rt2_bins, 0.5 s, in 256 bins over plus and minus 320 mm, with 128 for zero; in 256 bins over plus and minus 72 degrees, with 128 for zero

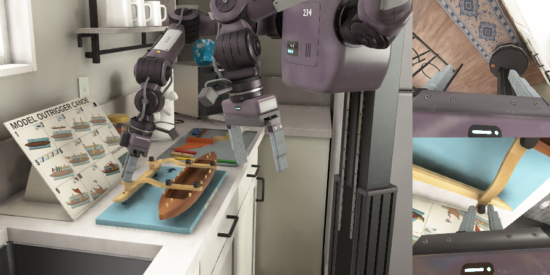R 602 -74 87, 33 -2 -95, 7 100 0, 24. L 426 350 232, -18 12 -98, 19 -97 -16, 110. Base. Camera 803 1086 487, -33 -91 -25, -94 34 0

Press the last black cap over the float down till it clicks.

0 128 128 133 129 154 128 200 128 128 128 128 128 128 0 128 128 128
